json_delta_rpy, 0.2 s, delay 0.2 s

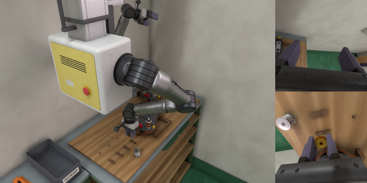R 210 -17 101, 0 0 -100, 2 100 0, 27. L 624 128 691, 82 -42 -39, -20 -85 49, 94. Base. Camera -518 -653 972, 68 53 -51, 61 -79 -1

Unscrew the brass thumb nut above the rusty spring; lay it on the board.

{"right": {"position": {"x": -2.2, "y": 0.7, "z": -17.0}, "rotation": {"roll": -0.1, "pitch": 0.1, "yaw": -8.3}, "grip": 0.17}}
